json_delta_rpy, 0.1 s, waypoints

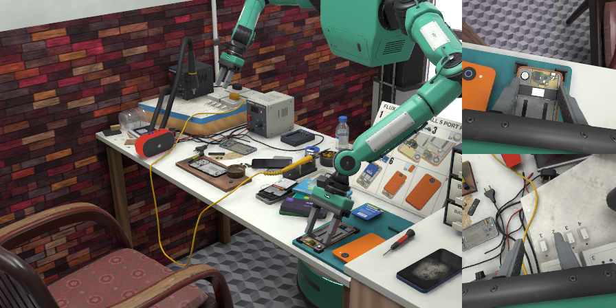R 465 -373 188, 50 4 -86, 8 -100 -1, 45. L 632 554 33, 48 10 -87, 21 -98 0, 57. Base. Camera 1414 1669 872, -39 -83 -40, -89 45 -4

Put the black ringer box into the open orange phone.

{"right": {"position": {"x": -0.3, "y": 0.1, "z": 0.1}, "rotation": {"roll": 0.0, "pitch": 0.4, "yaw": 0.0}}, "left": {"position": {"x": 0.3, "y": -0.2, "z": 0.2}, "rotation": {"roll": 0.2, "pitch": -0.1, "yaw": -0.5}, "grip": 0.58}, "base": {"forward": 0.1, "left": -0.9, "turn_left": 0.0}}
